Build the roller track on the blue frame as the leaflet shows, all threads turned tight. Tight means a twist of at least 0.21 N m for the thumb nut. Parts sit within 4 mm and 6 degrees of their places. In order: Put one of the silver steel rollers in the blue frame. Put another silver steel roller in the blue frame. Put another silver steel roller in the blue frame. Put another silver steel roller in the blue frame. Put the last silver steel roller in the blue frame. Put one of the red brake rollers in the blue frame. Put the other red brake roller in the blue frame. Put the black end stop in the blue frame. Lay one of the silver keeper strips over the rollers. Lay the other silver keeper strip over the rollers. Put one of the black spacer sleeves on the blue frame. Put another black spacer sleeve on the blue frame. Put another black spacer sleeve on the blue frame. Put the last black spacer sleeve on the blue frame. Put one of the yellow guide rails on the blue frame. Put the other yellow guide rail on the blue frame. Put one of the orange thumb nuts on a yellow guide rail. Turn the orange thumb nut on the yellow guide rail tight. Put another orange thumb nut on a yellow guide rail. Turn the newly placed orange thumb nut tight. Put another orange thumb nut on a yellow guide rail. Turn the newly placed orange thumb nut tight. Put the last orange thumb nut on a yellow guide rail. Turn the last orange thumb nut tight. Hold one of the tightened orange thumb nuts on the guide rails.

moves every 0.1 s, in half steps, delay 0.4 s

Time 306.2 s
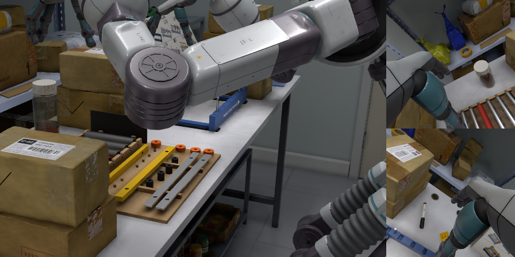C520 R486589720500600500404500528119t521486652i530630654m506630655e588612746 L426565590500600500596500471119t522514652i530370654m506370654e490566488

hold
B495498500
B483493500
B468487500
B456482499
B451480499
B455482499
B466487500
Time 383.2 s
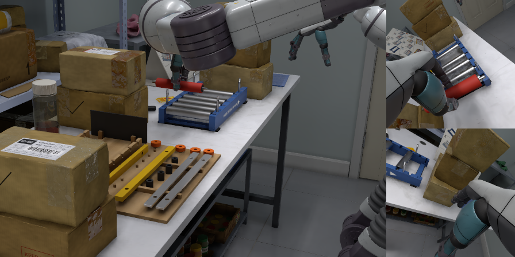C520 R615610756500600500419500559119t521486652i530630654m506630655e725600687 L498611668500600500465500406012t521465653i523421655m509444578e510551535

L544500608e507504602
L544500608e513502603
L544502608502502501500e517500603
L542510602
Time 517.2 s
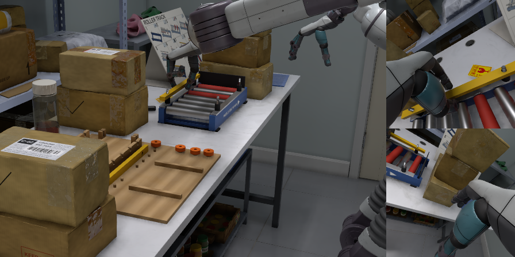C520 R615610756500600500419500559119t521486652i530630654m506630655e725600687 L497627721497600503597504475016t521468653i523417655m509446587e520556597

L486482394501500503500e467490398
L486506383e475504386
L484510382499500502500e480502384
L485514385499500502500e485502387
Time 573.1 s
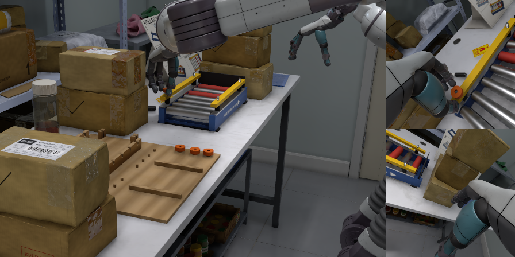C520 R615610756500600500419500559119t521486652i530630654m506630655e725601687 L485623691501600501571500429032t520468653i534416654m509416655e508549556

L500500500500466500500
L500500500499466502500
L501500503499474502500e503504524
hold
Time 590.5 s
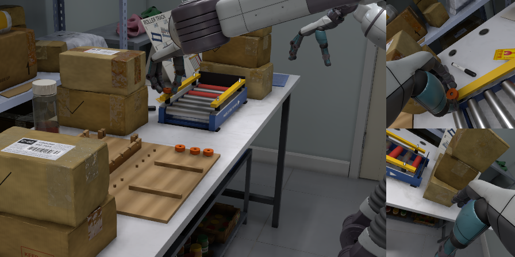C520 R615610756500600500419500559119t521486652i530630654m506630655e725600687 L486623692501600500593499464024t521468654i534423655m509423654e510551566

Lt502480495i498509497m499508496
Lt501483496i499507498
L500500500t501482496i499508498
L500500500500502500500t501479494i499510497m500509496
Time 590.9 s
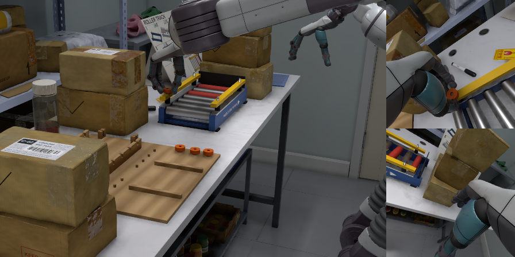C520 R615610756500600500419500559119t521486652i530630654m506630655e725600687 L486623692501600500593499464022t522467653i534422655m509427655e510551566

L498500499500508500500t502478493
L498500499500518500500m499510495
L500500500500528500500t501476492i498511496
L499500502500534500500t501474491i497513495m499511494
L497500501500538500500t500471490i497514495m500512494e490482475
L497498501501540498500t499470489i497515495m500513494
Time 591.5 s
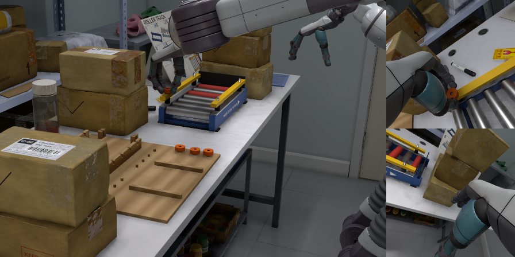C520 R615610756500600500419500559119t521486652i530630654m506630655e725600687 L486623692501600500592499462019t522464653i534423654m509428654e510551566

L497498501501540498500m499512495
L499498502502534501500t497470489
L500498500502524501500
L499498502500516500500e496486494
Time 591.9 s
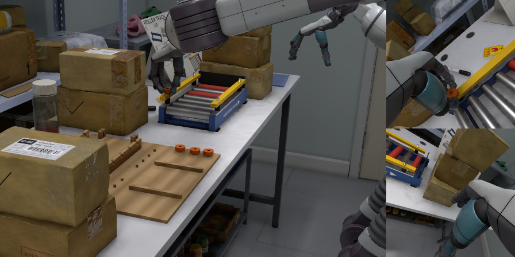C520 R615610756500600500419500559119t521486652i530630654m506630655e725601687 L486623692500600499580499440018t526464653i534423654m509429653e508547560

L499498502500514500500t495470489i498517494
L499498502500514500500
L499498502501514498500
L499498502501514498500t494470489m501510495
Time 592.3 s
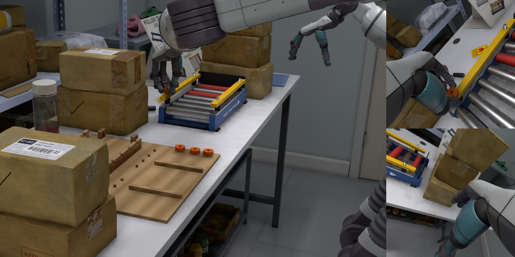C520 R615610756500600500419500559119t521486652i530630654m506630655e725601687 L486623692500600500568500426017t526463653i533422655m507430653e507546558

L500500500500514500500
L500500500500514500500t493470489
L502500501500514500500
L502500501500516500500t492470488m499509495
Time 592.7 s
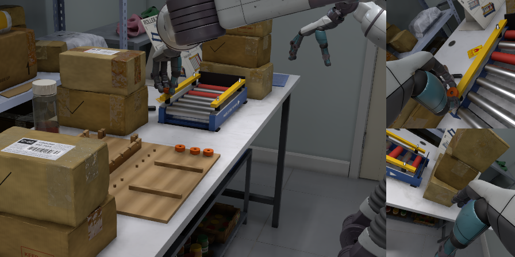C520 R615610756500600500419500559119t521486652i530630654m506630655e725601687 L486623692501600499561499421017t526463653i533422654m507430653e507544557

L504498502500516500500t501471489i497520493m499511495
L504498502500520500500e496484500
L504498502500528500500
L504498500498530499500
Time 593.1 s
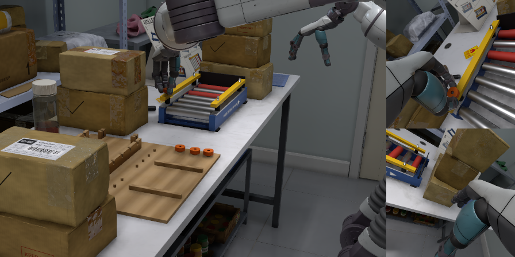C520 R615610756500600500419500559119t521486652i530630654m506630655e725601687 L486623692500600500553499415014t517461652i534422654m509431653e506543556

L504500500499524497500t503471489i498521493m500508496
L502500501500496500500
Lt501470489m500505497
Lm499502499
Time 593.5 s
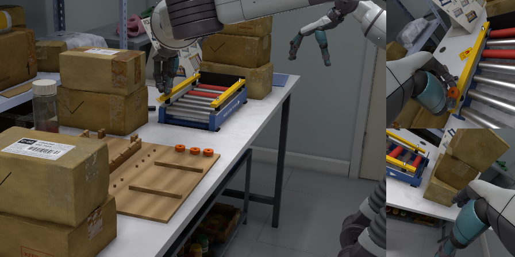C520 R615610756500600500419500559119t521486652i530630654m506630655e725601687 L485623692500600500542500409013t518461652i533422655m509433653e506541556

L504500502
hold
Lt501478493i497517495
Lt500492498i499506499m500501500
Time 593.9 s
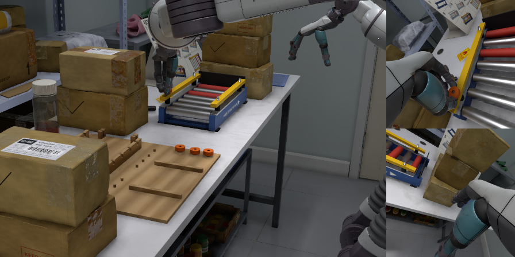C520 R615610756500600500419500559119t521486652i530630654m506630655e725601687 L485623692500600500540500408012t520460652i535421655m509436651e506540556

Lt500501500i500499500m501500500
Lm500499500
Lt500500499m500499500
Lt500500499i500499500m500498500
Lt500502500i500497500m500496500
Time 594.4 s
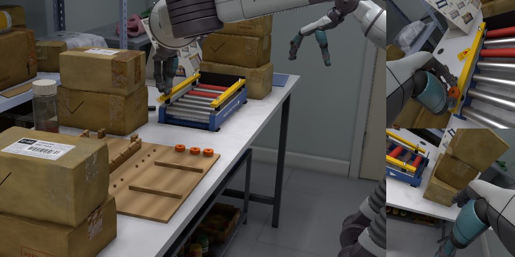C520 R615610756500600500419500559119t521486652i530630654m506630655e725601687 L485623692500600500540500408012t519461652i535421655m508436652e506540556

Lt501506500i499493499m501487501
Lt501510501i499490499m500482501
Lt502507501i499494500m501477502
Lt501502501i499499500m500485502
Li499503500m500495502
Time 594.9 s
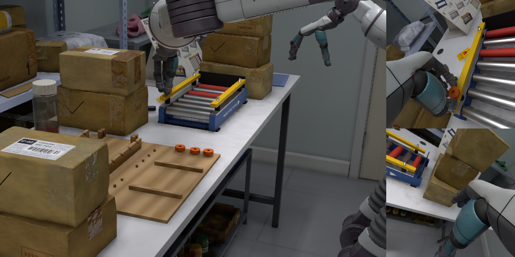C520 R615610756500600500419500559119t521486652i530630654m506630655e725601687 L485623692500600500539500408018t519464652i535418655m508434651e506540556

L499498497m500502501
L501482494i500502500
L503466486
L511460461
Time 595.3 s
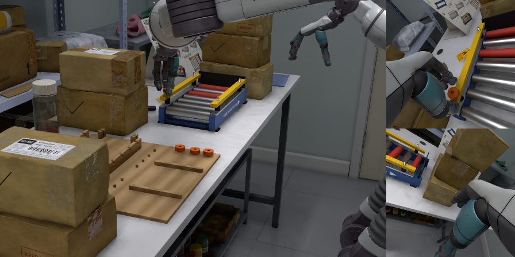C520 R615610756500600500419500559119t521486652i530630654m506630655e725601687 L486623692500600499539500408040t521471653i534411655m509410654e506540556

L517470430500498500500
L523490406e502488407
L524508395500498500500e509494399
L524518391e517500396
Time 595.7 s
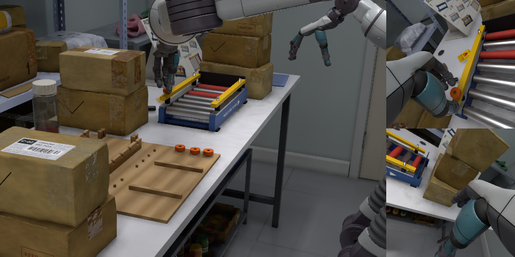C520 R615611757500600500419500559119t521486652i530630654m506630655e725601687 L486618689500600499539500408037t521470653i534414655m509413654e505538552

L522516390499496497500e522502395
L519512388e527498395
L517512387499496497500e531496395
L514508388e535492396
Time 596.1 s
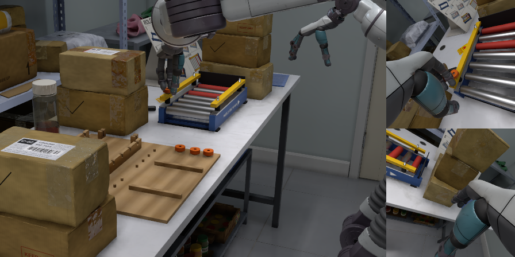C520 R615610756500600500419500559119t521486652i530630654m506630655e725601687 L491618668499600500540500409036t521470653i534414655m509413654e507537531

L512508387498496499500e538488398
L512512387498496499500e544488401
L511516391e548488405
L509538403501498498500e546502422
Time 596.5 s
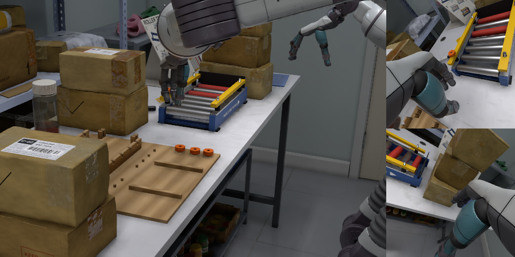C520 R615610756500600500419500559119t521486652i530630654m506630655e725601687 L494619648500600500543500410036t521470653i534414655m509413654e511537515

L509560421e538514443
L507566452498498499500e523522472
L499552479e510520494
L499532497
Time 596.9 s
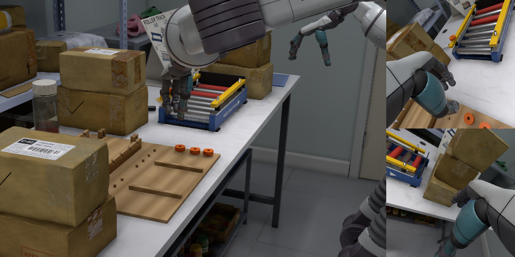C520 R615610756500600500419500559119t521486652i530630654m506630655e725600687 L496623624500600500545501411036t521470653i534414655m509413654e523535490

hold
hold
hold
hold
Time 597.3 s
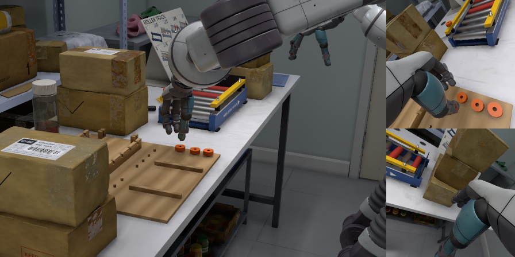C520 R615610756500600500419500559119t521486652i530630654m506630655e725601687 L497634617500600500546500411036t521470653i534414655m509413654e526538487

hold
L506518501
L512536504500498500500
L513542502
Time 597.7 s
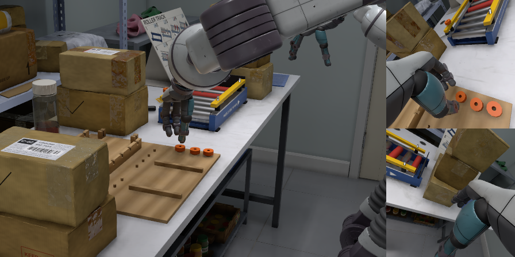C520 R615610756500600500419500559119t521486652i530630654m506630655e725601687 L497635617500600500546500411036t521470653i534414655m509413654e526539487

L505532503
L502526501
L500524500
L500514500
hold
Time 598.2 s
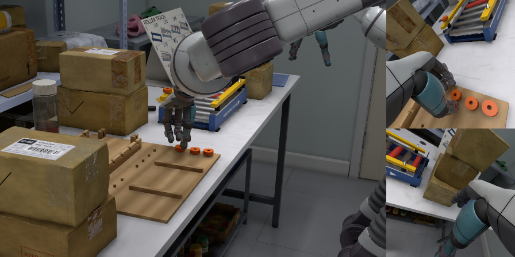C520 R615610756500600500419500559119t521486652i530630654m506630655e725601687 L499640617500600500546500411036t521470653i534414655m509413654e526543488

hold
Lt501496500i500503500m500503500
Lt501495500i500505500m500505500
hold
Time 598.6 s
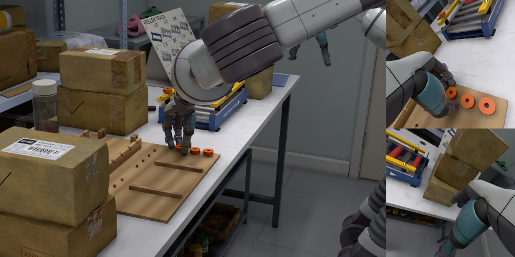C520 R615610756500600500419500559119t521486652i530630654m506630655e725601687 L499644618500600500546500411037t521470653i534414655m509413654e527545489

Lt500494500i500505500m500505500
Lt500494500i500505500m500505500
Li500505500m500505500
Lt500493499i500505500m500505500
Lt500497499i500501500m500505500
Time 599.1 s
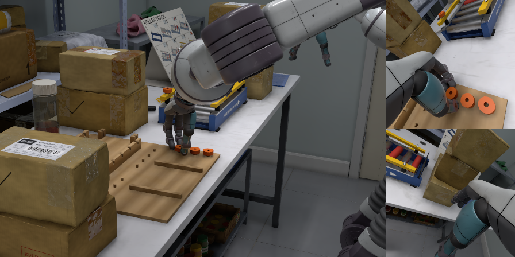C520 R615610756500600500419500559119t521486652i530630654m506630655e725601687 L499644618500600499546499411029t521468654i534419655m509419654e527545489

Lm500505500
Lt501495499i499503499m500501499
Lt501491498i499505499m500501499
Lt501488497i499506498m500502498
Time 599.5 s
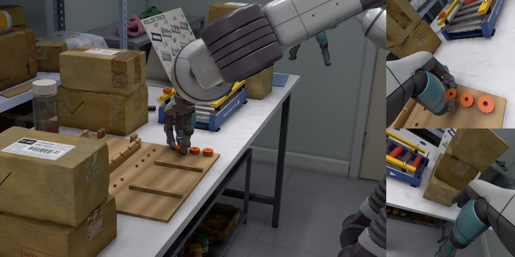C520 R615610756500600500419500559119t521486652i530630654m506630655e725601687 L499644618500600499546499411022t521465654i534423655m509424655e526545489

L500496500i499505499
L500484500
L500468500t501490498
L500458500t501491498i499506498m500504498e496470491
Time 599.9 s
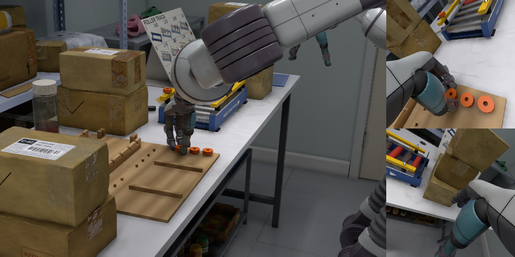C520 R615610756500600500419500559119t521486652i530630654m506630655e725601687 L499644618500600500546500411021t521465653i534423655m509424654e527545489

L500442500500498500500
L499420502500496500500
L501406516501494498500
L502406541501492498500e479468519
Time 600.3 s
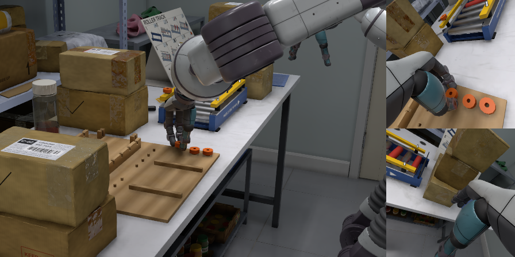C520 R615610756500600500419500559119t521486652i530630654m506630655e725601687 L499639618500600500546500411020t521464653i534423655m509424654e526543488

L506426572500490500500e462484553
L505456597498490499500e452506581
L507482614498488499500e448524602
L506492617500488500500e453530611
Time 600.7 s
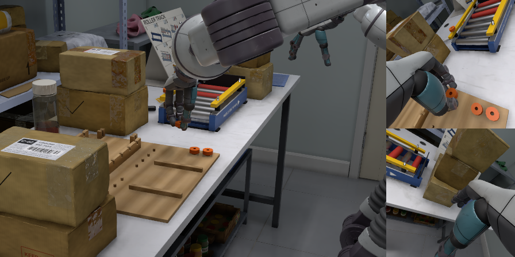C520 R615610756500600500419500559119t521486652i530630654m506630655e725601687 L499622621500600501550500413020t521464653i534423655m509424654e525536487

L506496617501486503500e458530613
L506496615501486503500e465528617
L508498616499486502500e471526620
L506496617500486500500e479524622
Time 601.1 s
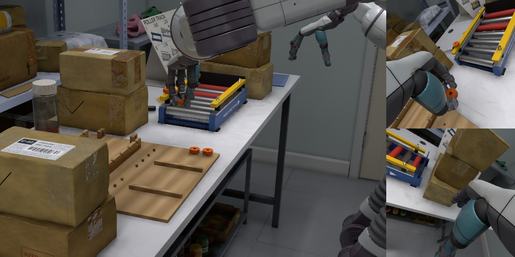C520 R615611756500600500419500559119t521486652i530630654m506630655e725601687 L500616639501600500556499417020t521464653i534423655m509424654e517537500

L506498617500486500500e483524622
L506498615501486503500e489520622
L509500615501486503500e496518623
L506496615501484503500e502514624
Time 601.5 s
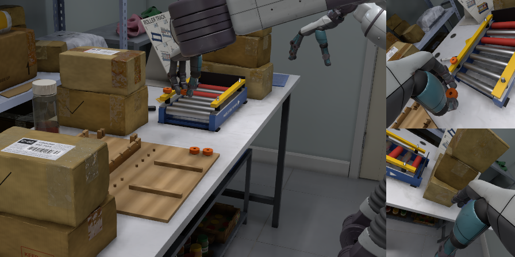C520 R615610756500600500419500559119t521486652i530630654m506630655e725601687 L502615663501600500564499423020t521464653i534423655m509424654e510542524

L506496615501486503500e509512623
L506498617501486503500e514510624
L506498617502486501500e521506623
L506500615500486500500e528506622
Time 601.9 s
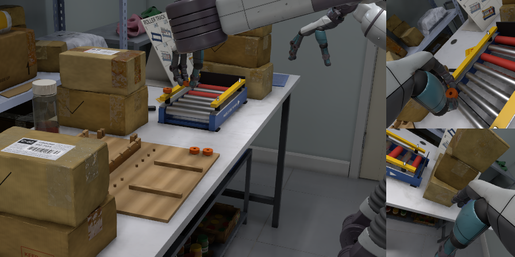C520 R615610756500600500419500559119t521486652i530630654m506630655e725601687 L503614687501600500572499430020t521464653i534423655m509424654e507546549

L506496615501488503500e533502620
L506498615501490503500e538500620
L506500615501490503500e544498617
L506500613502492501500e551496616
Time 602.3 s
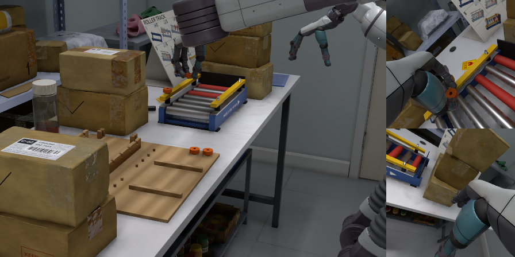C520 R615610756500600500419500559119t521486652i530630654m506630655e725600687 L505613713501600500579499439020t521464653i534423655m509424654e512548581

L505508597502494501500e551498598
L503518569
L501522538501498503500
L497514514
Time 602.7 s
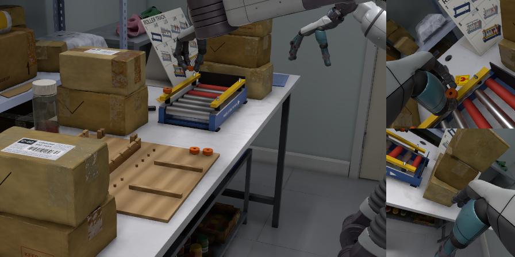C520 R615610756500600500419500559119t521486652i530630654m506630655e725601687 L506613734501600499583499444020t521464653i534423655m509424654e518548600

hold
hold
hold
L504506509
